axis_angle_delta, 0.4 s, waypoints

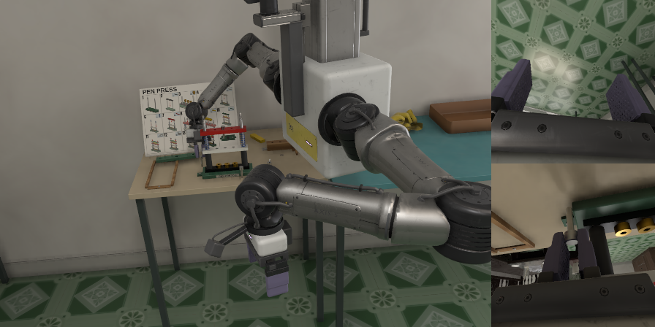R 269 -607 831, 11 41 -91, -96 27 0, 14. L 340 420 1050, 0 0 -100, 0 -100 0, 94. Base. Camera 545 1091 1628, -23 -86 -45, -95 30 -8

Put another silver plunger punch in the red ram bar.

right position: 0.0 -0.1 1.6; rotation: 0.73 0.63 0.26 0.1; gripper: 0.0
left position: 0.0 0.0 0.0
base: 0.0 0.0 0.0
